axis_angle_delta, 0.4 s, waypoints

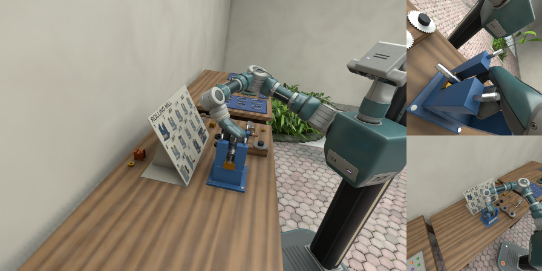R 457 -166 879, 10 18 -98, -88 48 0, 36, tips 16 22 124, 24 72 125, 7 73 125, -10 43 56, -22 42 51. Base. Camera 806 504 1362, -28 -83 -49, -96 27 8

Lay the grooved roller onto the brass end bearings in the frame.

position: -0.1 -0.1 -0.5; rotation: 0.95 -0.32 0.05 1.3; gripper: 2.1; thumb: 0.1 2.2 -0.5; index: -0.1 -1.0 -0.2; middle: -0.1 -1.1 -0.3; ring: 0.0 0.0 0.0; little: 0.0 0.0 0.0
base: 0.0 0.0 0.0
